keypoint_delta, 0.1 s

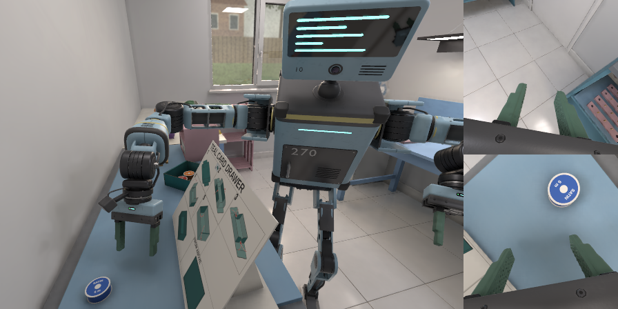R -236 431 433, -5 95 -31, -98 0 18, 79. L 485 364 379, -36 70 -62, -87 0 50, 40. Base. Camera 509, 0 38 92, 100 -1 0

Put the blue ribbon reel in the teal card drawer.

R497500498499499498500499500 L499500500501499500501499500 B500500498
